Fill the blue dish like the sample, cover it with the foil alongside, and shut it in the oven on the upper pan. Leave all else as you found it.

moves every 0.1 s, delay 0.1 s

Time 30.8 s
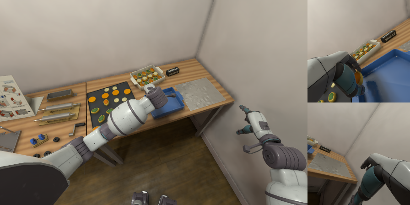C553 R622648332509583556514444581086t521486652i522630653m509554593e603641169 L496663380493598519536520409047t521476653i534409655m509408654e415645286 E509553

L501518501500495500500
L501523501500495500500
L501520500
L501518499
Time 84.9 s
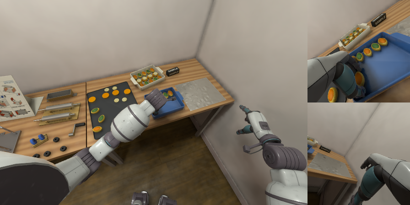C553 R622647332509583556514444581086t521486652i522630653m509554593e603641169 L501676364504600491537490408054t521481653i533406655m509406655e423652275 E509553

Li500499500
L500496500497500499500
L499487500491500497500t500499500e506497512
L500483499487500495500e510496515
L502486496485500494500e513497512
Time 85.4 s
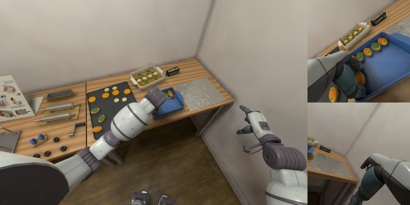C553 R622647332509583556514444581086t521486652i522630653m509554593e603641169 L501673364506599485537484408055t521480653i534405655m509405655e424652277 E509553

L504491493484500494500
L504494490485500494500
L504497490488500496500
L504498489494500498500
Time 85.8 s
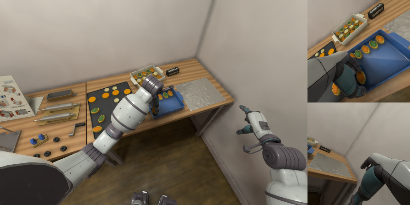C553 R622648332509583556514444581086t521486652i522630653m509554593e603641169 L503669361515592465535462414054t521480653i534405655m509405655e430651281 E509553

L504499491
L502499493
L501493497e492495508
L501482499e472482529
